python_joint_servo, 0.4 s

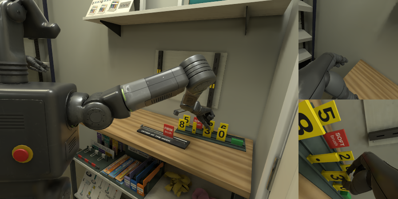R joints 7 115 -40 94 42 -45 62, 327 -761 936, -25 -55 -79, 83 -55 12, 3, tips 15 33 124, 16 59 126, 7 43 74, -10 40 66, -22 40 59. L joints 69 26 -4 92 55 -93 59, 594 207 1190, 20 -80 -57, -97 -25 1, 96, tips 15 12 123, 21 -106 124, 4 -106 125, -13 -107 122, -28 -104 102. Torso joints 253. Base. Camera -453 -324 1308, 96 -11 -27, -10 -99 5
right.servo_j([0.124, 1.999, -0.698, 1.647, 0.740, -0.782, 1.078])
right.gripper.move(0.003)
right.move_thumb(0.015, 0.033, 0.124)
right.move_index(0.016, 0.059, 0.126)
right.move_middle(0.007, 0.043, 0.074)
right.move_ring(-0.010, 0.040, 0.066)
right.move_little(-0.022, 0.040, 0.059)
left.servo_j([1.203, 0.446, -0.070, 1.614, 0.967, -1.630, 1.023])
left.gripper.move(0.096)
left.move_thumb(0.015, 0.012, 0.123)
left.move_index(0.021, -0.106, 0.124)
left.move_middle(0.004, -0.106, 0.125)
left.move_ring(-0.013, -0.107, 0.122)
left.move_little(-0.028, -0.104, 0.102)
torso.move(0.253)
base.move(0.000, 0.000, 0.000)

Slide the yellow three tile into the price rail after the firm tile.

right.servo_j([0.120, 1.961, -0.701, 1.641, 0.694, -0.794, 1.101])
right.gripper.move(0.000)
right.move_thumb(0.015, 0.039, 0.124)
right.move_index(0.017, 0.051, 0.125)
right.move_middle(0.006, 0.043, 0.074)
right.move_little(-0.021, 0.040, 0.059)
